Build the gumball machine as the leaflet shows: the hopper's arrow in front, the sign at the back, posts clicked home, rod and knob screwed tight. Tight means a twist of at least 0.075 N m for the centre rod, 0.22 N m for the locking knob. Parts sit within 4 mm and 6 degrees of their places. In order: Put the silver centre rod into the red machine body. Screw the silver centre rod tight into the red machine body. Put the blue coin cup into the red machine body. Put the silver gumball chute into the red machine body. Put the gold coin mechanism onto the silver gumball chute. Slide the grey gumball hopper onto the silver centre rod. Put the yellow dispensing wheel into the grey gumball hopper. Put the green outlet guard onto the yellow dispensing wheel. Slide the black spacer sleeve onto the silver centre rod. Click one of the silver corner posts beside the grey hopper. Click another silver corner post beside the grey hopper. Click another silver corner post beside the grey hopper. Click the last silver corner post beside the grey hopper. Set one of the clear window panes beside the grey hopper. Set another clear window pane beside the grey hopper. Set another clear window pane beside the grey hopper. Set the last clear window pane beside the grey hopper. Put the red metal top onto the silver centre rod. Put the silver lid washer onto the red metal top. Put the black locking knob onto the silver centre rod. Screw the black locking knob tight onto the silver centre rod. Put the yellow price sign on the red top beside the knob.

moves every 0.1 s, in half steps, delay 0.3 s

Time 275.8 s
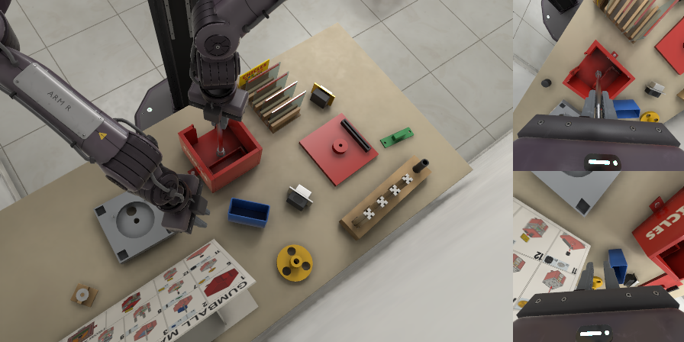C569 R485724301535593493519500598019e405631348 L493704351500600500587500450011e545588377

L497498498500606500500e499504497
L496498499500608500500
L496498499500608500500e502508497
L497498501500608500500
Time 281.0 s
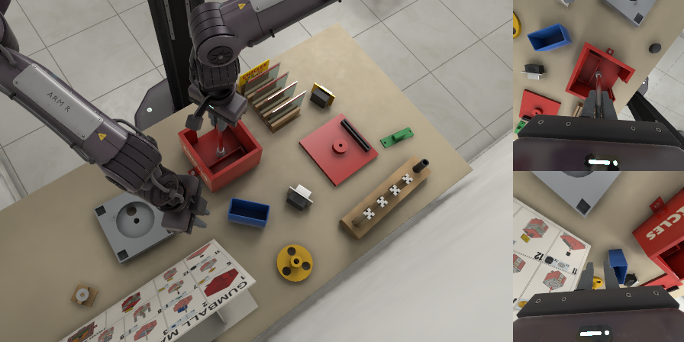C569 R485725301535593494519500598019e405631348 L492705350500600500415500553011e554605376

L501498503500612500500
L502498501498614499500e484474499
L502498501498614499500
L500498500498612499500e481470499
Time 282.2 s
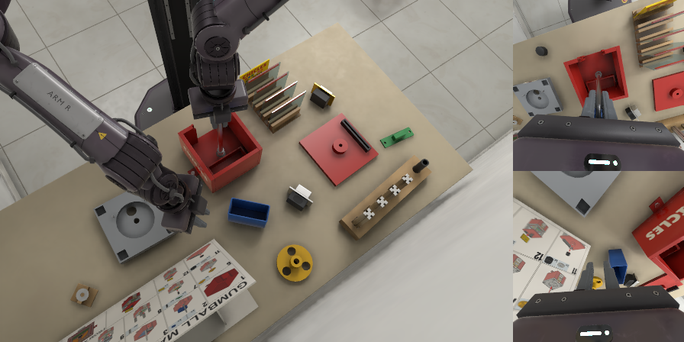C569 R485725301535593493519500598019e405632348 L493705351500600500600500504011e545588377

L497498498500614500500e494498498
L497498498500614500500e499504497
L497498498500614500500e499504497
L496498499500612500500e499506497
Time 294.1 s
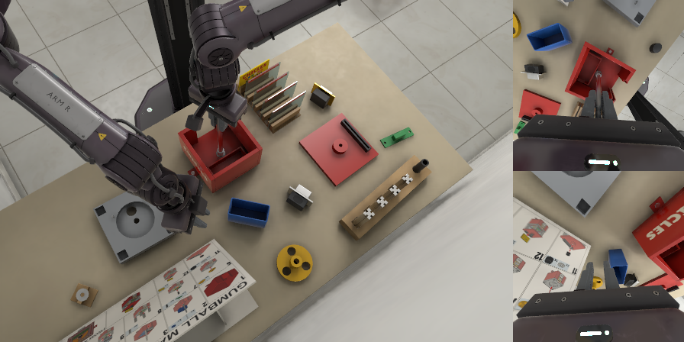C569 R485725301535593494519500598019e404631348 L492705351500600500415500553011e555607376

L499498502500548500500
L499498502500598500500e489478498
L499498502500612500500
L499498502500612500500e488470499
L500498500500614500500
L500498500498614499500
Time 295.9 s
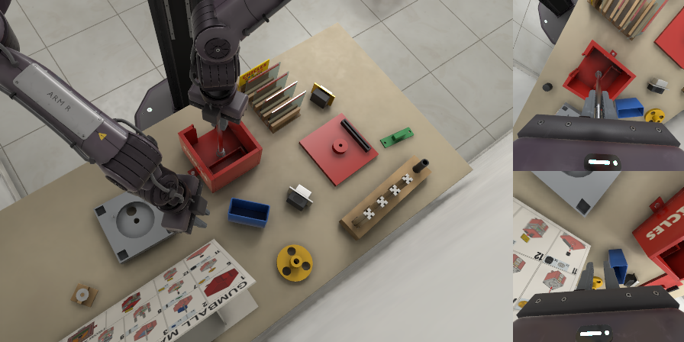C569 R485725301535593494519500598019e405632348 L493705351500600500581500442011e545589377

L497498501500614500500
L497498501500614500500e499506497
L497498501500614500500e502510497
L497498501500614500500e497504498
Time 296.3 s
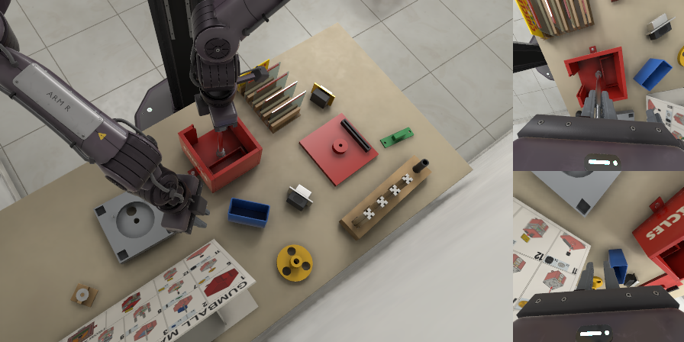C569 R485725301535593494519500598019e405631348 L493705351500600500508500400011e544588377

L497498501500614500500
L497498501500606500500
L496498502500564500500
L499498502500522500500
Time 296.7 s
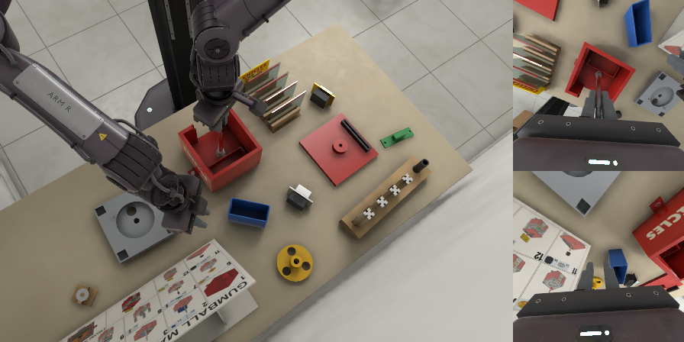C569 R485725301535593494519500598019e404632348 L493705351500600500429500430011e544587377

hold
hold
L498498503500500500510
hold
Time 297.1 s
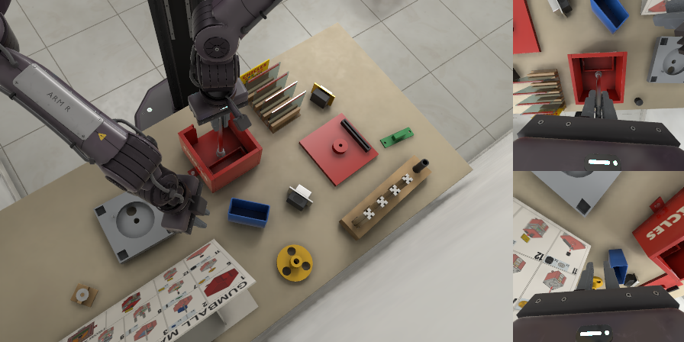C569 R485725301535593494519500598019e404632348 L493705351500600500411500454011e542585377

hold
hold
hold
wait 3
L502500501500490500500
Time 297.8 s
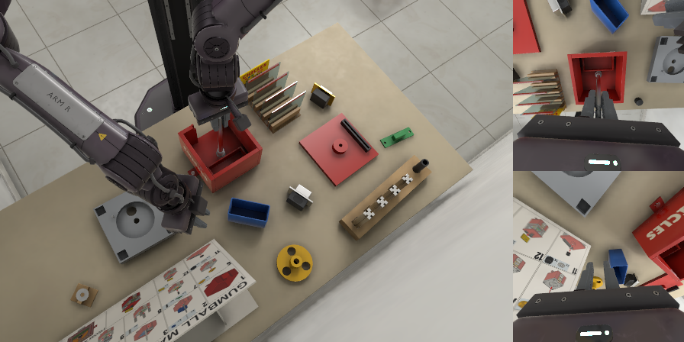C569 R485725301535593494519500598019e404632348 L492705351500600500411500454021e542585377

L502500501500450500500
L501498503500408500500
L501498503500390500500
L499500502500388500500
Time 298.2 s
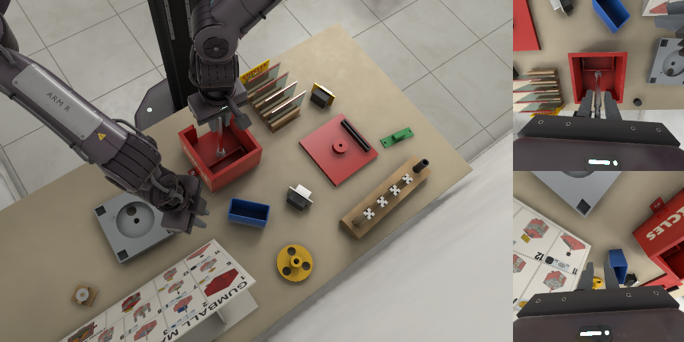C569 R485725301535593494519500598019e404632348 L492705351500600500420500440021e543587377

L499500502500386500500
L501498503500386500500e518528498
L501498503500386500500
L499498502500386500500
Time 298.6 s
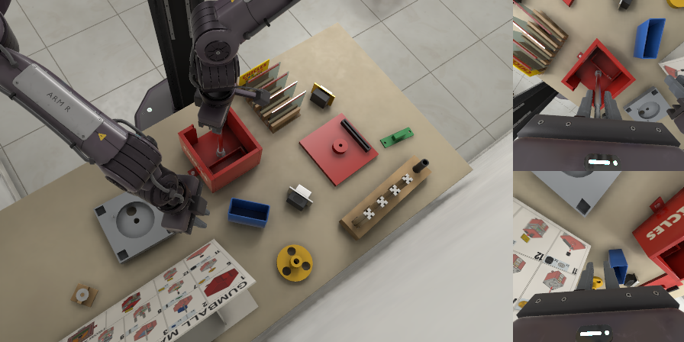C569 R485725301535593494519500598019e404632348 L492705350500600500493500400021e549594376

L499500502500386500500
L501500503500388500500e508526498
L501500503500388500500
L499498502500386500500
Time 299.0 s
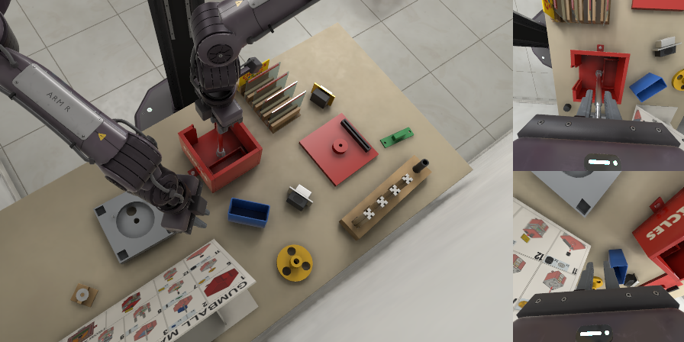C569 R485725301535593494519500598019e404631348 L492705350499600500572501431021e553601376

L501498503500386500500
L499498504501388498500
L499500502501386498500e495504497
L499500502498386499500e492492497
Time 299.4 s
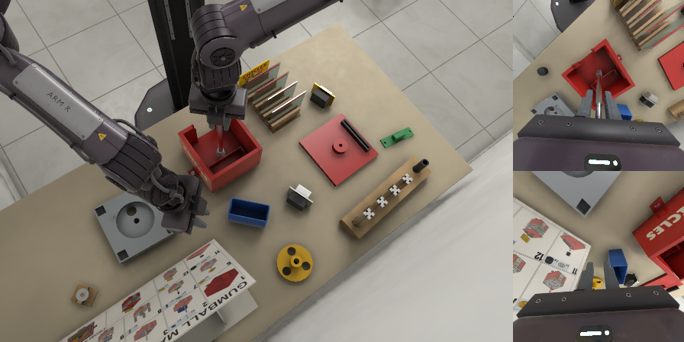C569 R485725301535593494519500598019e405631348 L493705350499600500599501511021e555606376

L499498502498388499500e498496499
L498498503500386500500e497500498
L501498503500386500500e497506498
L501500503500386500500e497502498
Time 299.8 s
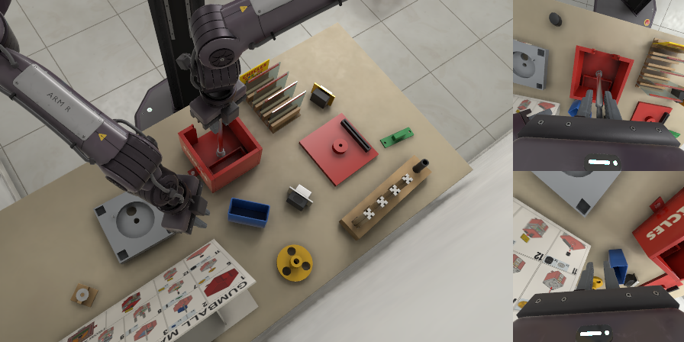C569 R485725301535593494519500598019e404631348 L492705350500600499556500583021e555607376

L501500503500386500500e497506498
L499498502500386500500e498496499
L501498503500386500500e500496500
L499498502500396500479e498500499
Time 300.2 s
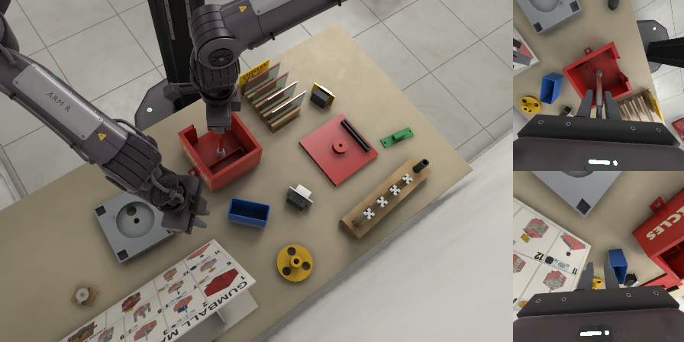C569 R485725301535593494519500598019e405631348 L493705350500600500472500596021e555607376

L498500503500436500500
L501498503500478500500
L501498503
hold
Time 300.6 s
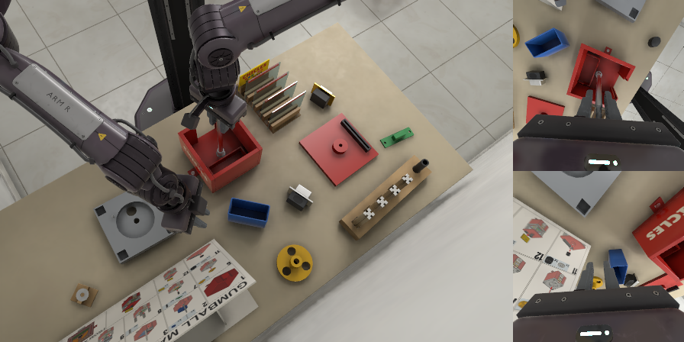C569 R485725301535593494519500598019e404632348 L492705350501600500416500555021e555607376

hold
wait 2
L499500502500548500500
L499500502500596500500e489476498
L501500503500612500500
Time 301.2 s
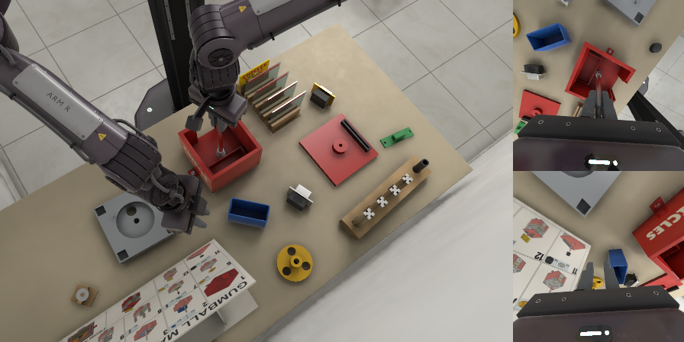C569 R485725301535593494519500598019e404632348 L492705350500600500416500554011e555607376

L501500503500614500500
L502500501500614500500e488474499
L500500500500614500500
L500500500500612500500e484472499
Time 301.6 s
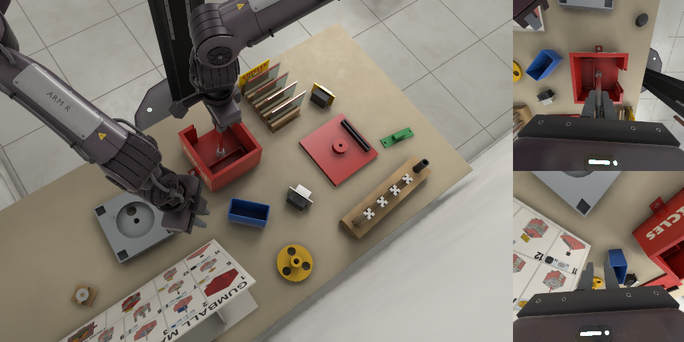C569 R485725301535593493519500598019e404632348 L492705351500600500469500595011e553602376

L500500500500614500500
L500500500500614500500e478470500
L501500498500614500500
L499500497500614500500
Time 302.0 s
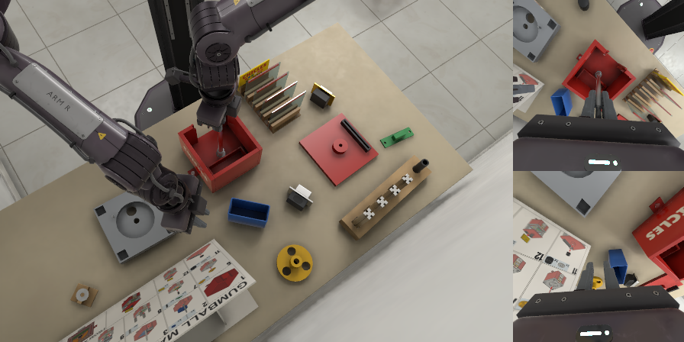C569 R485724301535593493519500598019e405631348 L492705351500600500552500585011e550596376

L499500497500614500500
L498500499500612500500e493490500
L498500499500612500500e498502499
L498500499500612500500e497500498
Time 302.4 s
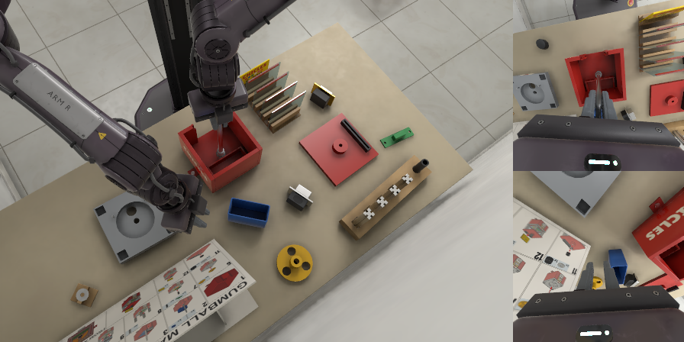C569 R485725302535593493519500598019e405632348 L493705351500600500599500514011e545589376

L498500499500614500500e499504497
L497500498500614500500e495504497
L497500498500614500500e499506497
L496500499500614500500e498506496
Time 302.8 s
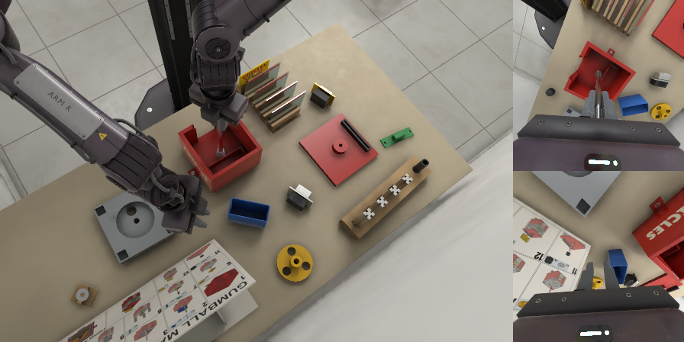C569 R485724301535593494519500598019e405631348 L493705351500600500575500434011e545589376

L496500499500614500500e495502497
L497500501500614500500e492500497
L499500502500614500500e494500498
L500500500500616500500
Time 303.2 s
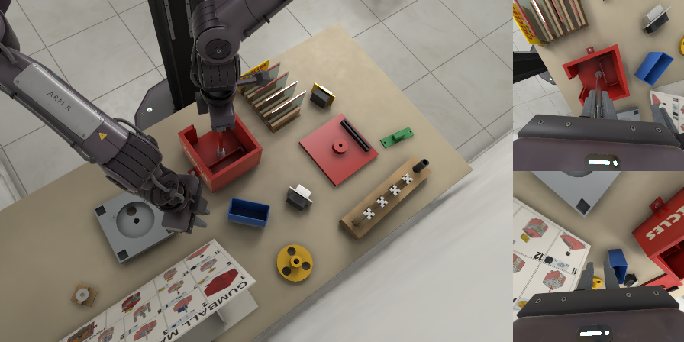C569 R485724301535593493519500598019e405631348 L493705351500600500497500400011e545589376

L500500500500608500500
L500500500500566500500
L499500502500524500500
hold
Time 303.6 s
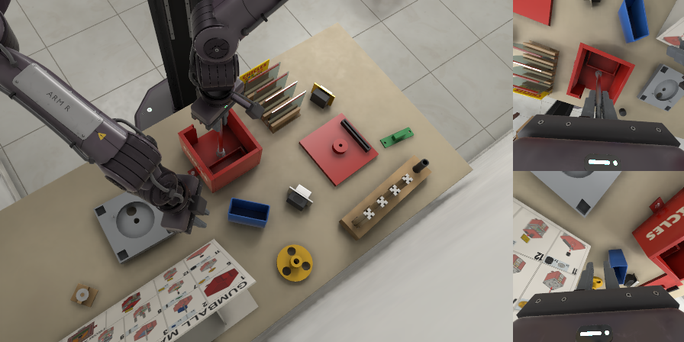C569 R485725301535593494519500598019e405632348 L493705351500600500422500437012e543586377

hold
L499500502500500500511
hold
hold
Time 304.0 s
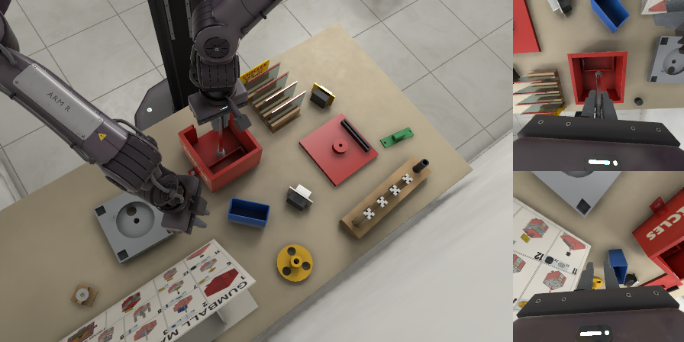C569 R485725301535593494519500598019e405631348 L493705351500600500412500453011e542585377

hold
L499498502
hold
hold
hold
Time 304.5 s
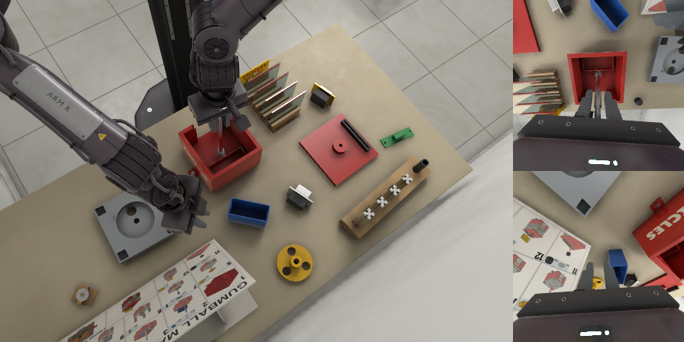C569 R485725301535593494519500598019e404631348 L492706350500600500411500453022e542585377

L501484503
L501468503
L501454503
L501442503500500500540
L502426497500500500540
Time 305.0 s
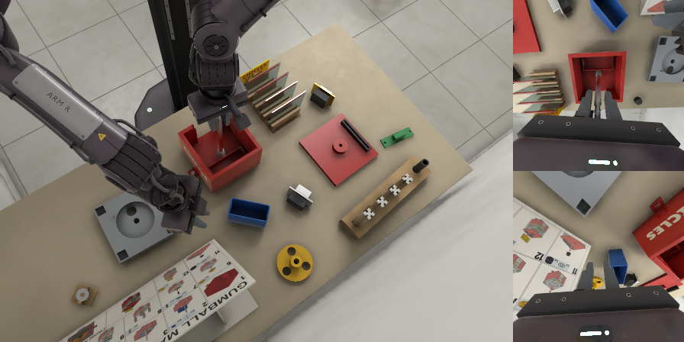C569 R485725301535593494519500598019e404631348 L492702350500600500411500453022e543583378

L506426487501492498540
L517468461500460500540
L527514438500426500540
L533538436500408500533
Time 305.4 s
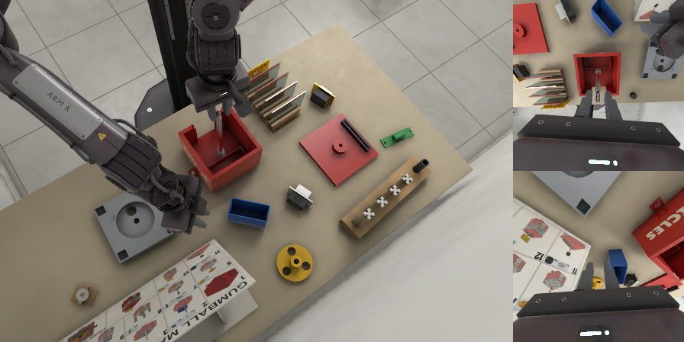C569 R485724301535593493519500598019e404631348 L493687349500600500413500451022e545575384

L532540445500404500500
L535536458500406500500
L534534467498406499500
L536532471498406499500
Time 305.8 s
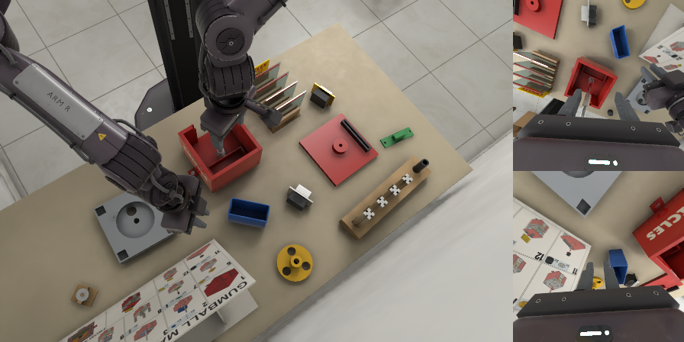C569 R485725301535593494519500598019e405632348 L500693335500600501460501408066e548585379

L537532474498406499500
L537534474498406499500e514544493
L540534476500406500500e513544494
L539532481499404502500e514542497
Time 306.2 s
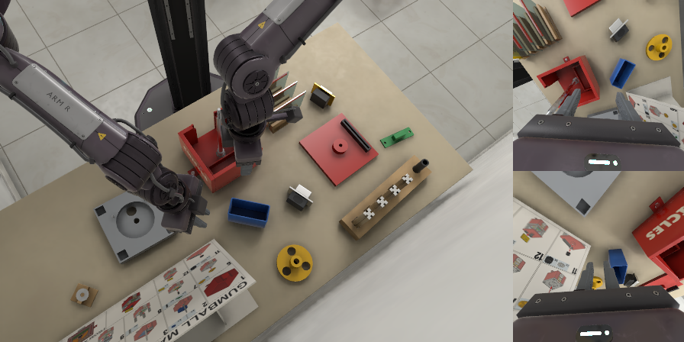C569 R485724301535593493519500598019e404631348 L508701328500600501531501405066e552595377

L540532483498406499500
L543530486498406499500
L544532488500406500500
L549534492500406500500
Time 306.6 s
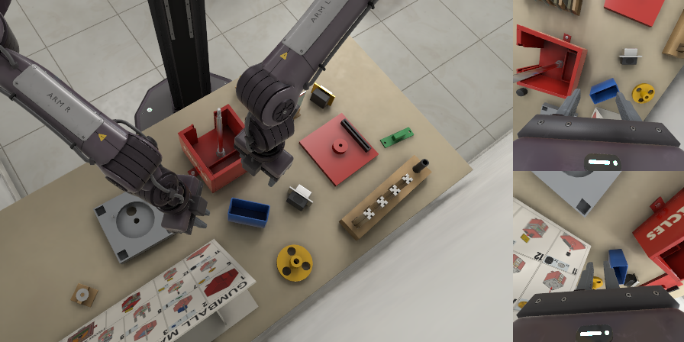C569 R485725301535593494519500598019e404632348 L517709323500600500587500450066e556604377

L551534496500404500500
L555534501498404499500
L559536506498406499500
L564542509500410500500
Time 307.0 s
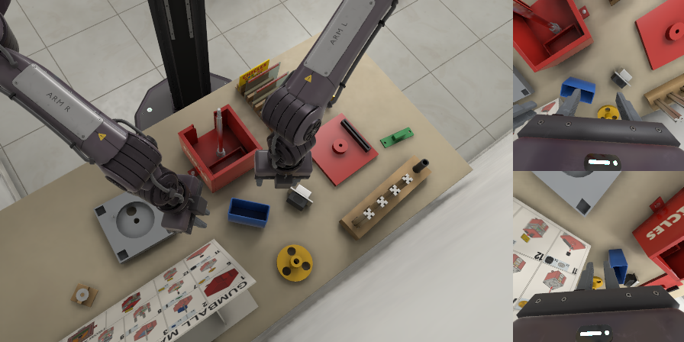C569 R485725301535593494519500598019e404631348 L528717320499600500598501521066e561614379

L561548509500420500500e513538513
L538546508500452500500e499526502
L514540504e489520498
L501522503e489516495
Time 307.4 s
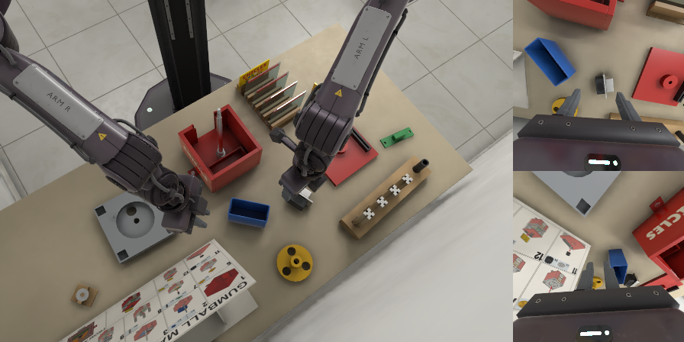C569 R485725301535593493519500598019e404631348 L542726322500600500562500578066e567622383

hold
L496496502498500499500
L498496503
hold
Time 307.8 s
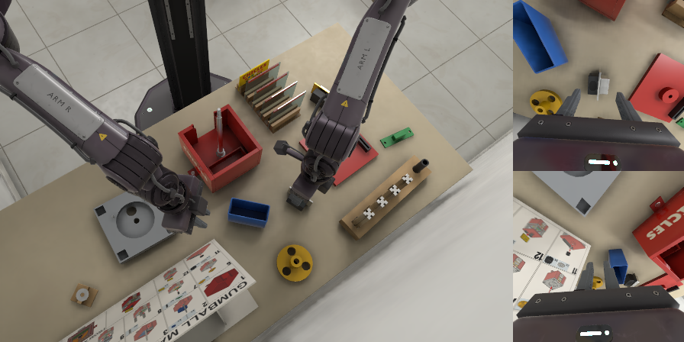C569 R485725301535593494519500598019e404631348 L544732322499600500557500582066e566625383

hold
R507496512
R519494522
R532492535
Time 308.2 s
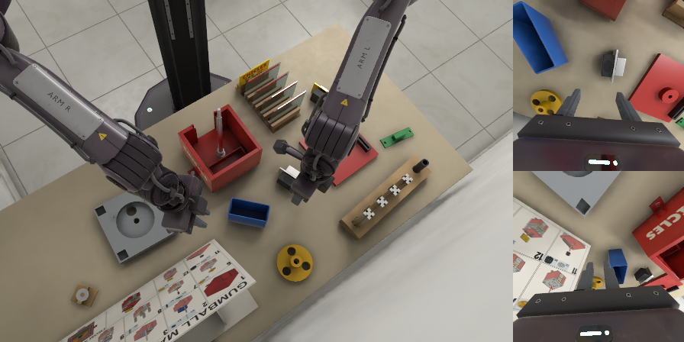C569 R485725301535593494519500598019e404631348 L544732322500600500557501582066e566625384

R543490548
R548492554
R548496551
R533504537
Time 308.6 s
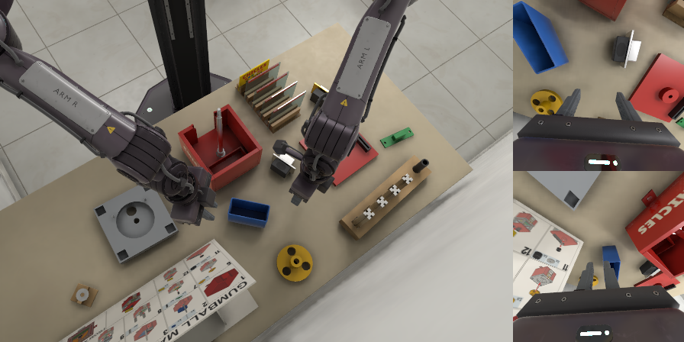C569 R492723308535593494519500598019e406632348 L544732322500600500557500582066e566625384

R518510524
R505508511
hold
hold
